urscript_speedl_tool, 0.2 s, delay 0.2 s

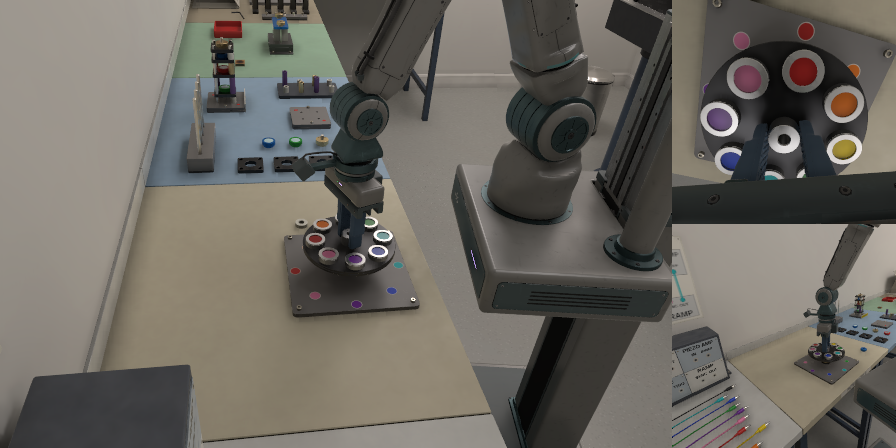R 50 559 753, 0 100 0, -47 0 88, 28. Base. Camera 1490, 3 58 81, 100 -5 0

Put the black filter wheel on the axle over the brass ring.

speedl(in_tool([0.002, 0.002, 0.068, 0.00, 0.00, 0.00]), a=5)
rq_move(255)
set_base([0.000, 0.000, 0.00])
